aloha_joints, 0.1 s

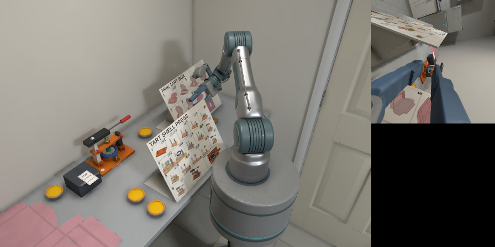R joints 68 55 86 46 102 -35, 364 -364 241, 41 87 -26, 52 1 86, 23. Torso joints 310. Base. Camera -8 939 1119, 24 -76 -60, -96 -30 0
[1.192, 0.961, 1.502, 0.806, 1.778, -0.604, 0.26, 0.310, 0.000, 0.000, 0.000]

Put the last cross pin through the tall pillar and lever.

[1.288, 1.031, 1.508, 0.903, 1.786, -0.463, 0.26, 0.310, 0.000, 0.000, 0.000]
